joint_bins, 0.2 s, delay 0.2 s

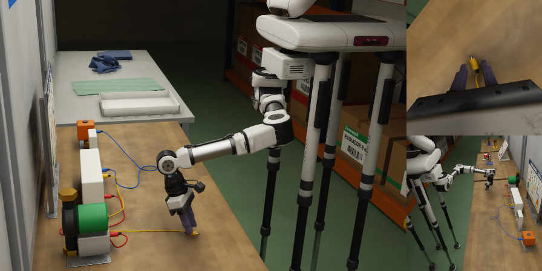R joints -79 92 104 85 -85 -95 -156, 628 389 32, -31 18 -93, 49 87 0, 32. Torso joints 657. Base. Camera 947 1643 848, -25 -90 -37, -97 25 4

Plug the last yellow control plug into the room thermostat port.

128 127 129 128 130 129 128 73 128 128 128 128
